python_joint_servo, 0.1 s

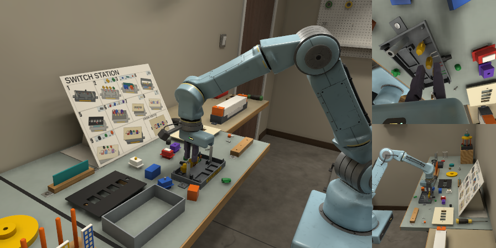R joints -46 30 -26 96 -3 68 96, 516 243 55, 0 1 -100, 98 -18 0, 18. Torso joints 404. Camera 125 903 437, 49 -80 -34, -84 -54 5
arm.servo_j([-0.808, 0.529, -0.461, 1.668, -0.049, 1.183, 1.676])
arm.gripper.move(0.018)
torso.move(0.404)

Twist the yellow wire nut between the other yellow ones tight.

arm.servo_j([-0.721, 0.515, -0.322, 1.660, -0.130, 1.172, 1.255])
